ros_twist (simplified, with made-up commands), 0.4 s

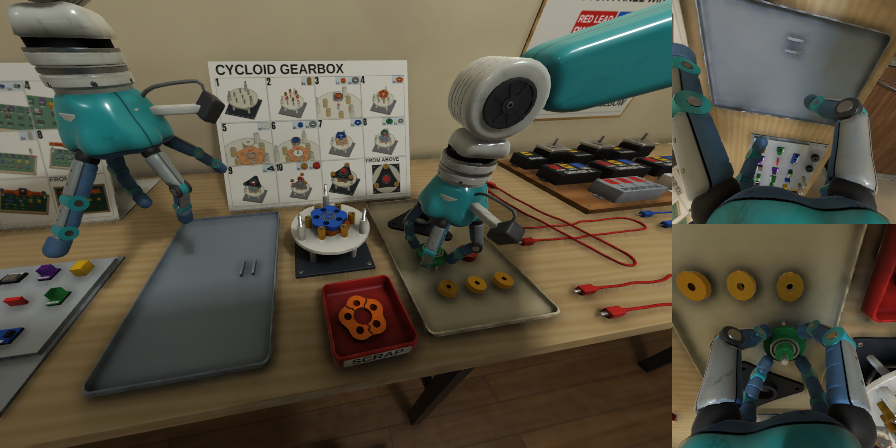R 387 -214 33, 0 0 -100, 71 70 0, 42, tips 0 -27 124, 28 0 124, 0 28 124, -28 0 124. L 428 156 131, 0 1 -100, -57 -82 -1, 62, tips 0 37 123, 96 0 108, 0 -38 123, -95 0 110. Base. Head -10 38. Camera 161 -15 286, 77 -14 -62, -18 -98 0

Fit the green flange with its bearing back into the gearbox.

right_twist: {linear: {x: 0.001, y: 0.001, z: 0.007}, angular: {x: 0.00, y: 0.00, z: 0.00}}
right_gripper: {position: 0.019}
right_thumb: {thumb_x: 0.000, thumb_y: 0.011, thumb_z: -0.006}
right_index: {index_x: -0.015, index_y: 0.000, index_z: -0.008}
right_middle: {middle_x: 0.000, middle_y: -0.016, middle_z: -0.008}
right_ring: {ring_x: 0.016, ring_y: 0.000, ring_z: -0.006}
left_twist: {linear: {x: 0.000, y: 0.000, z: 0.000}, angular: {x: 0.00, y: 0.00, z: 0.00}}
left_gripper: {position: 0.062}
left_thumb: {thumb_x: 0.000, thumb_y: 0.000, thumb_z: 0.000}
left_index: {index_x: 0.000, index_y: 0.000, index_z: 0.000}
left_middle: {middle_x: 0.000, middle_y: 0.000, middle_z: 0.000}
left_ring: {ring_x: 0.000, ring_y: 0.000, ring_z: 0.000}
cmd_vel: {linear: {x: 0.000, y: 0.000}, angular: {z: 0.000}}
head: {pan: 0.00, tilt: 0.00}
